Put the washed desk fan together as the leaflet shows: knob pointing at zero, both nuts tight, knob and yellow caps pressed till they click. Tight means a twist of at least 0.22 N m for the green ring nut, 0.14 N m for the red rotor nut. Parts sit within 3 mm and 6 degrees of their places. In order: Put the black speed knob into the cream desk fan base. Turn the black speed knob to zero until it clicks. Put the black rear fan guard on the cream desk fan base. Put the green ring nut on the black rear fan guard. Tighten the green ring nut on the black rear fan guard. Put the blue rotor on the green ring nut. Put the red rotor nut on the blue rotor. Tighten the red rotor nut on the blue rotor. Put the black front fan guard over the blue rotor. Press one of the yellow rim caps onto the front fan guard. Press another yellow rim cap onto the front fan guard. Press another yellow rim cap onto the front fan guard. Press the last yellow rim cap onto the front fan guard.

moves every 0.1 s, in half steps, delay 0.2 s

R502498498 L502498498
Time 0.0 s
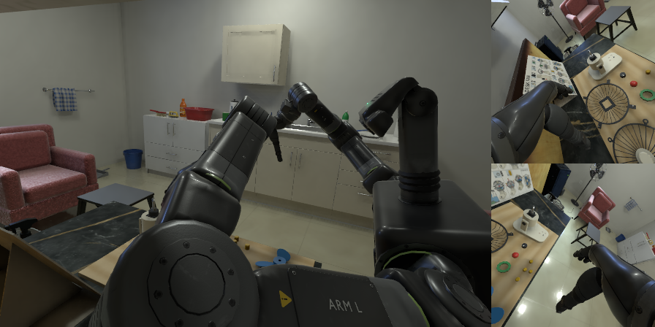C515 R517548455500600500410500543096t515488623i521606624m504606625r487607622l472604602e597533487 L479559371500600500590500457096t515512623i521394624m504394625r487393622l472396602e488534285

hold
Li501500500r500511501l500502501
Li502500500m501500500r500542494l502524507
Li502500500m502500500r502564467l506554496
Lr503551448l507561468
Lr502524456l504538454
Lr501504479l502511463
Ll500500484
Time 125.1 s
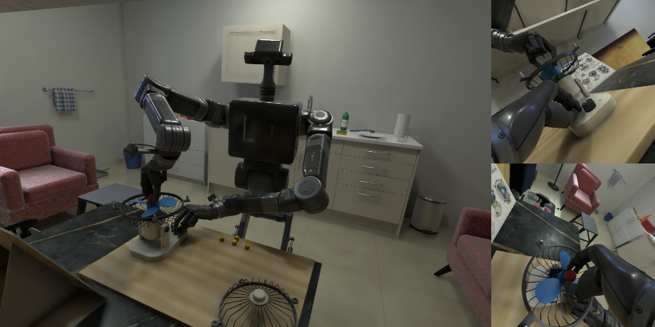C515 R434577427500600499432500574022t514527624i524564625m505564626r490543556l478542551e422503474 L448614442440567456554575540000t516453622i526450626m506451626r490458559l478459553e558574440

R504498502502444500500t500498500m500503500e495476514
R502498502500414500500i500503500m500503500r500499502l500499501
R502496502500396500500t501500500r500498503l500498504
R502496502500390500500r500498507l501498506
R502498502500390500500i500501500r500500505l501499503
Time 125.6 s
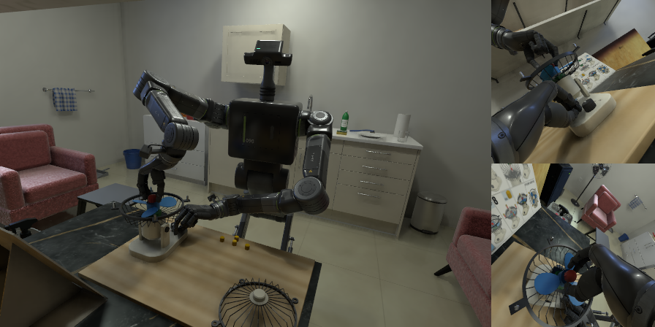C515 R434578427500600500410500543029t514524624i524568625m506568626r490543556l478542551e420499477 L448614442440567456554575539000t516453622i526450626m506451626r490459560l478460554e558575439

R502500502500392500500r500500503l501500502e438506566
R502498500500392500500m501501500r500500502l500500502
R502498500500392498500r500500502
R502496502498392498500r500500502e432540593
R500496502498392500500r500500502l501500502
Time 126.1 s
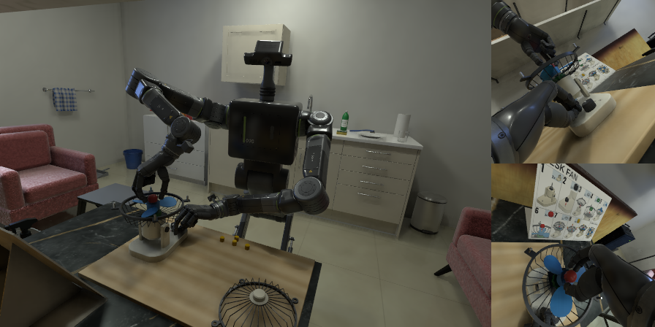C515 R435578427500600501413500450031t514524624i524570625m506569626r490541563l478540556e406498492 L448614442440567456554575539000t516453622i526450626m506451626r490459560l478460554e558575439

R500498502498400500500
R500498500500406500500r500499501e472516564 Li497504499m500502498
R500498500500416498500l500499501 Li497506498m500504498
R500498500500426498500
R500498500500432498500 Li498505498m499503498l501500501
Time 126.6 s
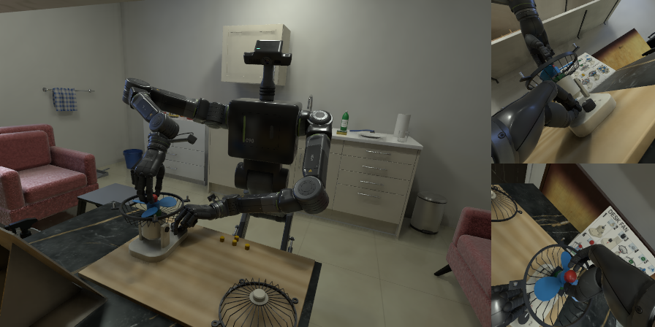C515 R435578428499600501487501401031t514524624i524570625m507570626r490541566l479540559e394506513 L448614442440567456554575539000t516453622i525449626m506451626r490459560l478460554e558575439

R500498498500432498500e490534507
R500496498498430498500e486560503 Lt500498499i497505498m499504497
R500498500498428500500e492568495 Lt500496498i497507497m500505496r500500499l500500499
R500500500500422500500e499570478 Lt501495498i497508497r499499498l500500498
R502498500500410500500e509560455 Lt500499500i498509497m500506498
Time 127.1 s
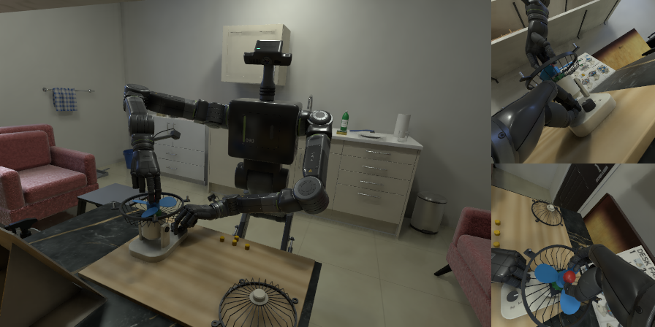C515 R435577427500600500548500412031t514524624i524570625m507570626r490540566l478539560e391513517 L448615442440567456554575540000t516452622i525448626m506450625r490459560l479460555e558575439

R502498500500396500500 Lt500500501i499505498m500503498
R502498500500390500500 Lt500499500i498506498m500504498
R504498500500390500500 Lt500501500i498505498m500503498r500500501l500500501
R504498500500390500500e550504407 Lt500499500
R502498500500404500500 Lt500498499i498507497m499504497r500501500l501500500
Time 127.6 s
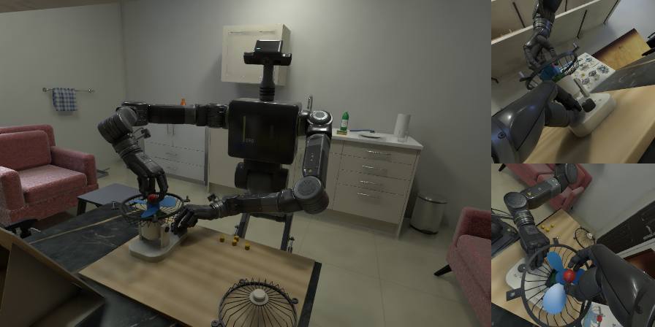C515 R434577427500600500597500474031t514524624i524570625m507570626r490540566l478539560e394526505 L448615442440567456554574540000t516452622i525448626m506450625r490458559l479460553e558575439

R502496502500440502500 Lt500497499m499505497r500500499l501500499
Lt500496498i497508497m499506497r500500498l500499499
Lt500495498r500499498l500499499
Lt500501500m500505498
Li498508498r500500501l501500501
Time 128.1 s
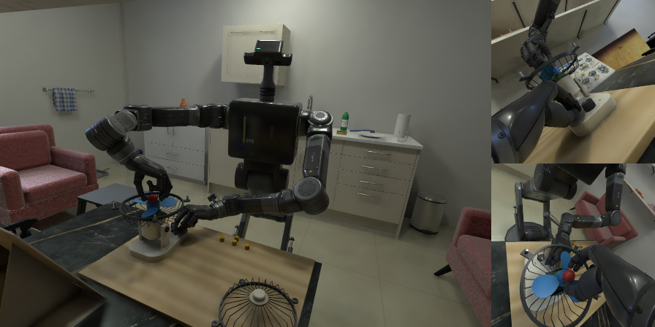C515 R435577427501600500593499537031t514524624i524570625m507570626r490540566l478539560e403527490 L448615442440567456554574540000t516452622i525448626m506450625r490458558l479459553e558575439

Lr500501502l501501501
R502498500 Ll501501502
R502498498 Li498504498m500503498
Lt500498500i497505498
Lt500497500m499504498l500500499
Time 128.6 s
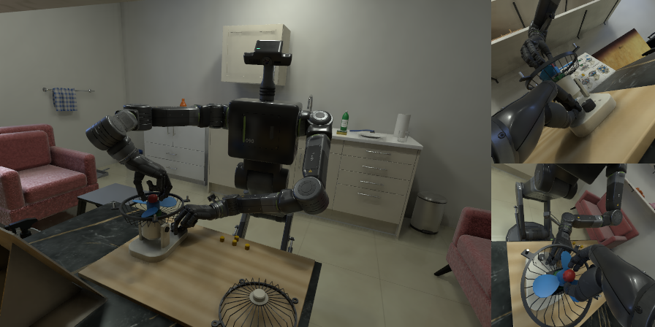C515 R434577427500600500593500537031t514524624i524570625m507570626r490540566l478539560e403526489 L448615442440567456554575540000t516453622i525449626m506451625r490458559l479460554e558575439

R502498502 Lt500496499i497507497r500499499l500499499
Lt500496498m499505497r500499498l500499498
Ri500499500m500498499 Lt500498499i498510497m500506497
Rt501504500i500495500m500494499 Lt500501500i499508497m500505498
Rm500495500 Lr500501501l500501501
R502498502500502500500i500495500m500496500 Lr500501502
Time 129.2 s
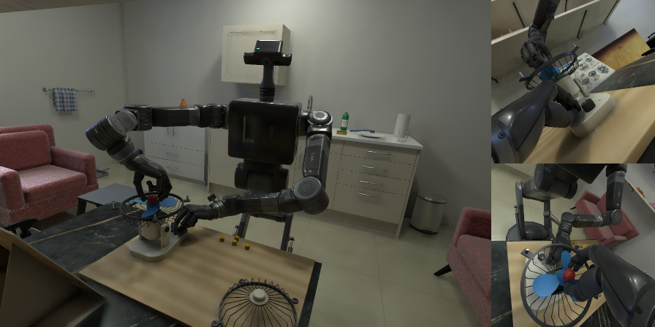C515 R434577427500600500593500537031t514524624i524570625m507570625r490540566l478539560e403526489 L448615442440567456554574539000t515452622i524448626m505450625r490458558l478459553e558575439

Rt500503500i499500500m500496500 Li497506498m500504498l501501502
R502498502500504500500t500500501m500495500
Rt500499500i500499500m499500500 Lr500500501
R502498500500504500500t500504499i500495499m500499499l501500499
R502498500500506500500t501509498i500493499m500496498r500500497l501500497
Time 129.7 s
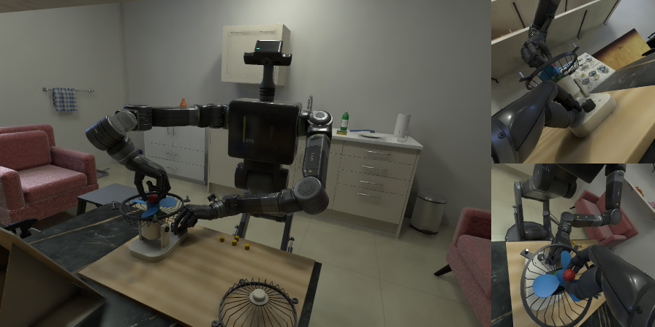C515 R434577427500600500594500535023t515527624i523566625m507563625r490540566l478539560e403527489 L448614442440567456554575539000t516453622i525450626m506451625r490459560l479460554e558575439

R500496502500524500500t501506499i499496499m500497499
R500496502498548502500i499496499r500500497l501500497
R500498502498576502500t501507498i499495499r500500497l501500497e460494567
R500498502500600500500t501508498i499494498m500497498
R500498502500612498500t501509497m500496498r500500497l500500498
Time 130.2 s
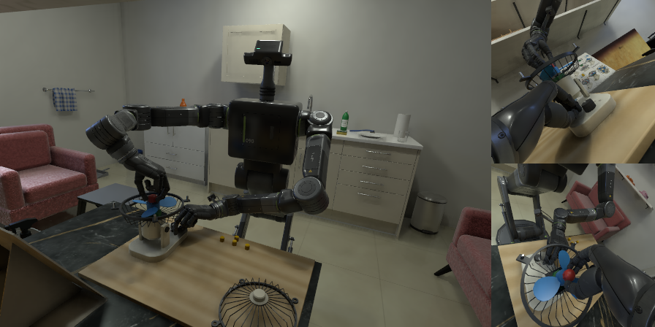C515 R434577427500600500598500519021t515528624i524565626m506563625r490540563l479539557e400527494 L448614442440567456554575539000t516453622i525450626m506451625r490459560l479460555e558575439

R500498502498612500500t502511497i499493498m500495498r500501497l500500498e466478586 Lt500499500i498504498m500502498
R500496502498604500500l500501498 Li497506498m500504498
R502496502498592498500r500501497l500501498e485466553 Lm500502498
R502496502498584498500t502511497 Lt500499500i498505498m500503498
R502496502500580500500r500501498l500501499 Lt500499500
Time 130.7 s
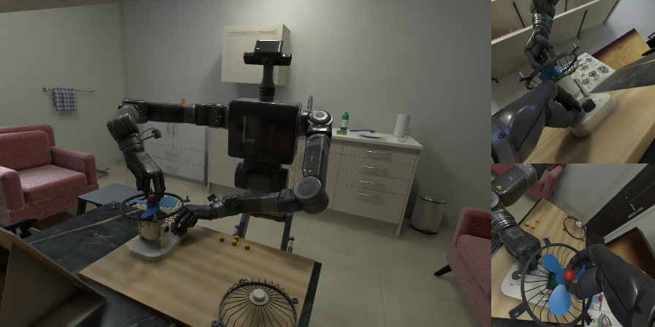C515 R434578427499600501575501434020t515529624i524565625m506562624r490541559l479539553e391523514 L448615442440567456554575540000t516452622i525449626m506451625r490459560l479460555e558575439

R502498502500578500500 Lr500500499
R502498502500578500500e502478496 Lt501497499i498505498m500504498l500499499
R502496502500582500500t503511497r499501499l500501499 Lr500499498
R504496502500588500500 Lt501496498i498506497m500505497l500499498
R504496502500596500500 Lt501495498r500499498
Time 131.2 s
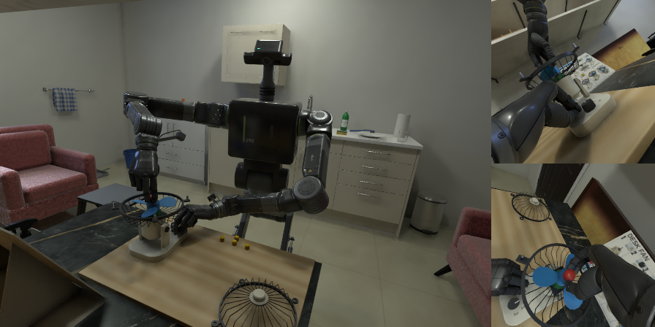C515 R434578428501600500515500401019t514529624i524564625m506562625r490542556l478541552e390517518 L448614442440567456554575539000t515453622i524449626m506450625r490459560l479460554e558575439

R504498502500604502500e531484420 Lt500499500i498505498m499503498r500499497l500499498
R504498500500612502500 Lt499504501i499501500m499500500r500500498
R504496500500616502500 Lr500501501l500500501
R504496500502618500500e560496400 Li500501500r500501503l501501502
R504498500502618500500e564490408
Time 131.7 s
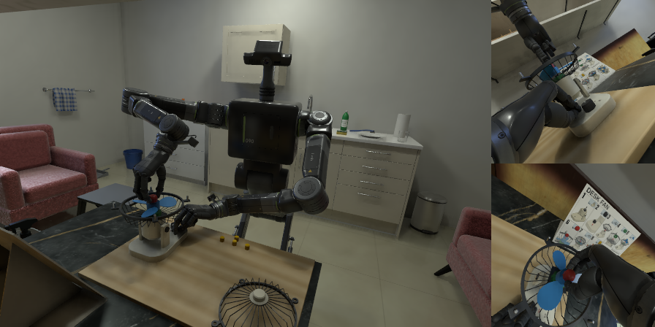C515 R434578428501600499435500424019t515529624i524564625m506562624r490542556l478542551e396514503 L448614442440567456554575539000t515453622i524449626m506450625r490457557l478458552e558575439

R506498500502618500500e571464415 Lt499505501m499500500l501501502
R506498500502616500500e576450431 Lr500500501
R504496500502616500500e574454439
R504496500502616500500e565468452 Lt500499499i499504499m500502499
R504496498502604500500e552484463 Lt500495497i498506497m500504497r499500499l500499499
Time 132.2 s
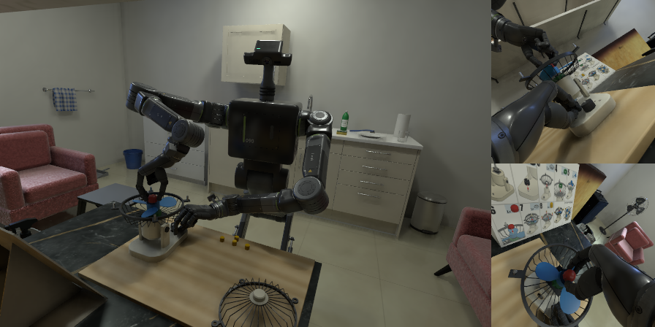C515 R434578428500600499401500515019t514529624i524564625m506562624r490542556l478542551e412508482 L448615442440567456554575539000t515453621i525448626m505450625r490458560l479460554e558575439

R504496498502564500500t504512497r500501500 Lt499500499i499503499m500502499r499500497l500500498
Lt499502501i499505499m500503500l500500498
R502496500500504498500 Lt500502501m501504499r500500499l500500499
Li498506498r500500501l500500501
Rt505511497 Lt500500501r500500502
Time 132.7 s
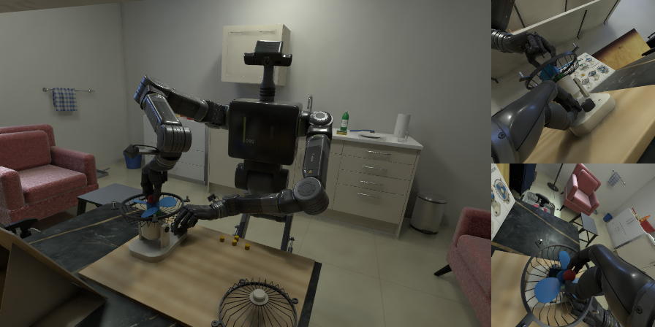C515 R435578428499600500433499574019t514529624i524564625m506562625r490543556l478542551e422504474 L448615442440567456554575539000t515453620i525449626m504450625r490458558l479460553e557575439

Rt502505499i499497499m500498499 Ll501500502
R502496500500498498500t499500500i500501500m500501500 Lm500503498
Rt500499500i500501500 Lt500499501i497503499
R502498500500496498500t500498500i500502500m500502500 Lt501498500l500500499
R502498500500488498500t501498500i500502500m500502500 Lt501497499i497505498m500504497r500500499
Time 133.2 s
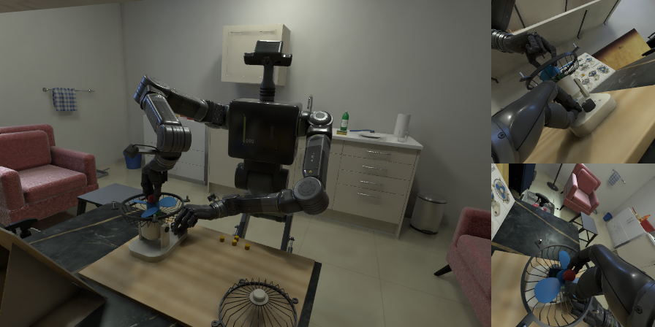C515 R435578428499600500433500574021t514528624i524565625m506563625r490543556l478542551e422504474 L448614442440567456554575539000t515453621i525451625m505451625r490458560l479460554e558575439

R504498502500478500500t500497500i500503500m500503500 Lt501496499r500499498
R504498502500450500500t500498500 Lt501495498i498507497m500505497l500499498
R502498502500418500500t500499500i500502500m500503500r500499501l500500501e483474523 Lt501497499i498506497r500499498
R500498502500398500500r500497503l500499504 Lt500501500i498507497m500505498r500500499l501500500
R500498502500392500500t501500500m500502500r500497504l500499503 Li498507498r500501501
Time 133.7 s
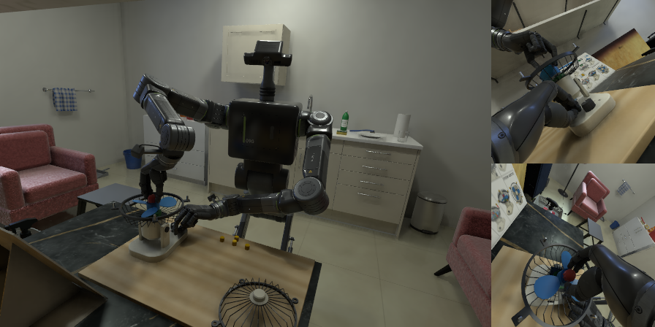C515 R435578427500600500420500560028t514525624i524568625m506567625r490543556l478542551e420503476 L448615442440567456554574540000t515452622i524449626m505450625r490458558l478459553e558575439

R500498502500390500500t501499500r500499506l501498505e456480555 Lr500501502l501501502
R502496500500390500500r500500504l501500503
R502498502500390500500l500501503e433514577 Lr500500501
R500498502500390500500t500500501r500500502l500500502 Lr500500501l500500501
R500498502500392500500r500500502e428542593 Li498504498m500502498
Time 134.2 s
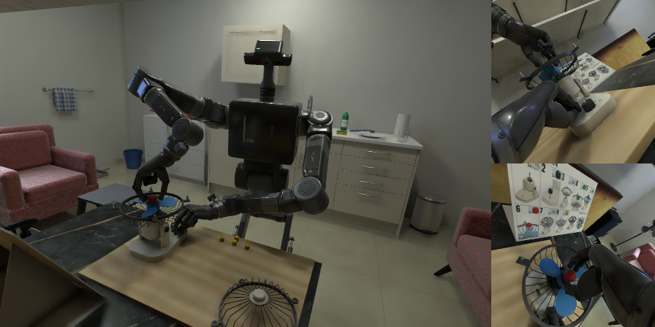C515 R434578427500600500404500471030t515524624i524569625m506569625r490540562l478540556e411497488 L448615442440567456554575539000t515453621i525450626m505451625r490459559l479460554e558575439

R500496502500390500500r500500502 Lt501498500m500503498
R500498502498398498500r500500502l501500501 Lt501497500i498505498r500500499l500500499
R500498500498408498500l501500501 Lt501496499i498505498m500504497r500500498
R502498500500416498500 Lt501495498m500505497r500499498l500499498
R500498498500422498500l500499501 Lt501496498r500499498
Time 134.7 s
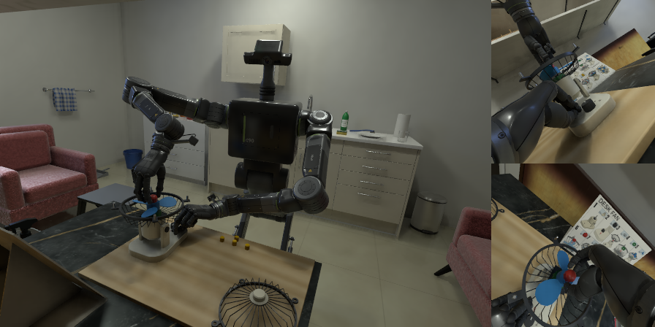C515 R434578428500600501468501405030t515524625i524569625m506569625r490540565l478540558e395505510 L448615442440567456554575540000t515453622i524450625m506450625r490458560l478460555e558575439

R500498498500428498500 Lt501494497i497506497m500506496
R500498498500432498500e491530511 Lm500506497r500499498l501499499
R500498498498430500500e490550501 Lt501496499i498505498m500505498r500499498l500499498
R500498500498428500500e494562494 Lt500504502i500501500m500501500
R500498500500424500500e497564484 Lt500504501i501501500m499500500r500501501l500501500
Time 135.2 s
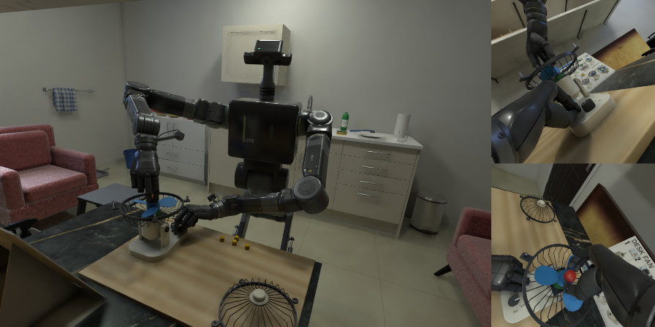C515 R435578428500600501535501406030t515524625i524569625m506569625r490540566l478539560e391510517 L448615442440567456554575540000t515452621i524450626m506450625r490457557l478459552e558575439

R502498502500414500500e506564464 Lt499504501r500501502l501501502
R502500502500400500500 Lt499505500i500501499r500501503l501501503
R502498500500392500500 Lt499504500i499502499m500501499r500501503l501501503
R502496498500388500500 Lt500499498i499504498m500503498r500501501l500501501
R504498500500390500500e550506403 Lt500497498m500503498r499499498l500499498
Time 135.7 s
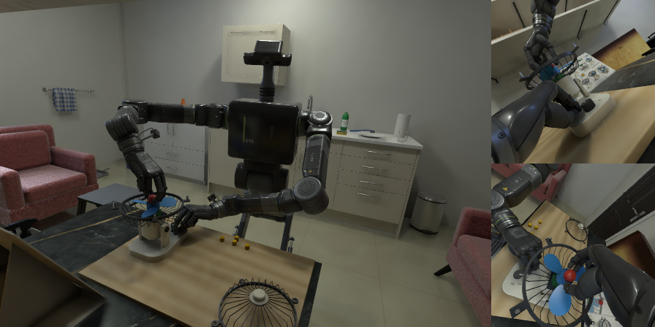C515 R434578428500600500588500453030t515524625i524569625m506569625r490540566l478539560e392525510 L448615442440567456554575539000t515452621i525449626m505450626r490458558l478459553e558575439

R504498500500394500500e554492410 Lt499505502i501499501m500499501r500499497l500499498
R504498502500428502500 Lt500500501i499503499m500503500r500499499
R502496502 Li499501500m500502500r500500501l501501501
R498496502500494504500 Lt500499500i498502499m500503498
Lt500501501i498504498m501504498r500501501
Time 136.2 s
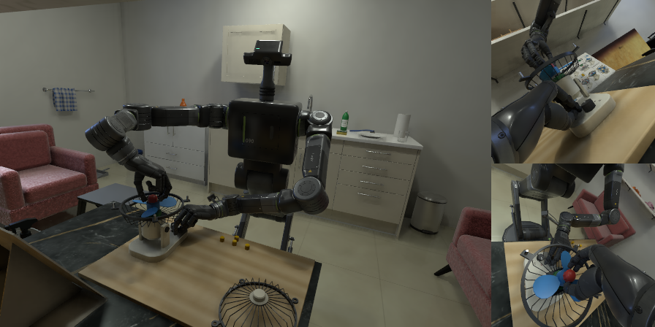C515 R435578427502600500593499538030t515524625i524569625m506569625r490540566l478539560e403526489 L448615442440567456554575540000t515453620i525451625m505450625r490458557l478459552e558575439

Lt500501501r500501501l500500501
Rt500506500i500495500m500496500 Li498505498r500501501
R502498500500502500500 Lt500500501i498506498m500505498r500500501l500500501
R502498502t500506500i500495500m500496500
R502498502500504500500t500501500i499499500m500495500
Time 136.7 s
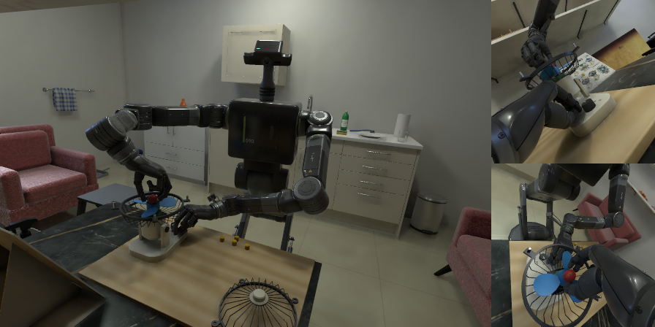C515 R434578427500600500592500540028t515525625i524568625m506569625r490540566l478539560e403526489 L448615442440567456554575540000t516453621i525450625m506450626r490459559l479460554e558575439

Rt500502499m501500500 Li497506498
R502498502500504502500t501508498i499496499m500499499l501500499
R502498502500504500500t502513496i499494498m500497498r500500497l501500497
R502498502500504500500m499496498
R502498502500516500500r500500497l501500497 Lt500501501i498503499m500502498r500500501
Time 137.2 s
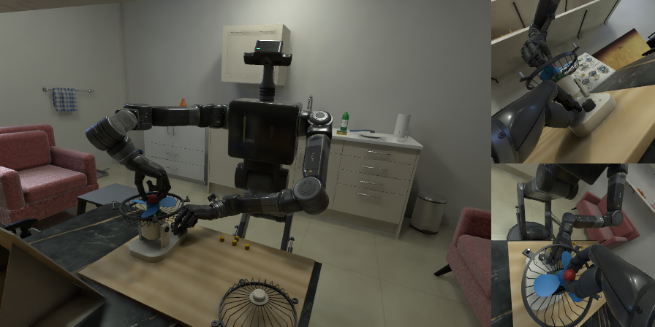C515 R434578427500600500593500538022t514528625i524565626m507566625r490540566l479539560e403526489 L448615442440567456554575540000t516453622i525450626m506450626r490458560l478460554e558575439

R504498502500540500500m500496499r500500497l501500497 Ll501500501
R502498502500568500500e465494554
R502498502500594500500r500500497l500500498 Lt500499500i498505498m500504498
R504498502500608500500t502512497i500494499m500496499r500501497l500500498 Lt500499499m500505497r500500499l500500499
R504498502498612500500t502513497l500500498e462484591 Lt501498499i498506497r500500498
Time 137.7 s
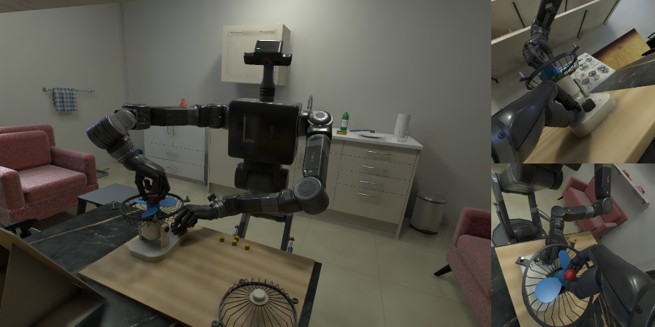C515 R434578427500600501599500511020t514530624i524564625m506565625r490540561l479539555e399526496 L448615442440567456554574540000t515452622i525449626m506449626r490458561l479460555e558575439

R504496502498606500500t502515496i499493498m500494498r500501498l500501498e473466578 Lt501495498i497507497m499506496r500500497l500499498
R504496500498594500500t503515496r500501498 Lt501494498i497508497m499507496l500499498
R504498500500584500500 Lr499499498l500499498
R504498500500578500500t504515496r500501499l500501499 Lt501497499i498510497m499507497r499499498
R504498500500576500500 Lt500501500i498508497m500505498r500499500
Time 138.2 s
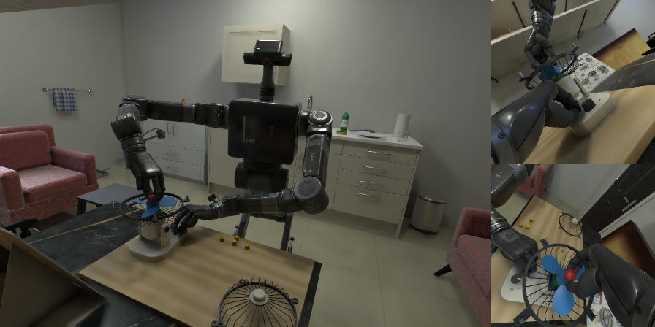C515 R434578428500600500570501428019t513530624i524564625m507565625r490541558l479540552e391520515 L448615442440567456554574540000t515451622i524448626m506450625r490458558l479459553e558575439

R504498500500576500500e502476500 Lr500500501l501501501
R504498500500578500500r499501499l500501499 Li497506498m500505498r500501502l501501502
R504498498500584502500e512482467 Lt500499500i498503498m499503497r500501502
R504498498500592502500 Lt500498500i498504498m499504497r500500501
R504498498500602502500e525486430 Lt501497499i498505497
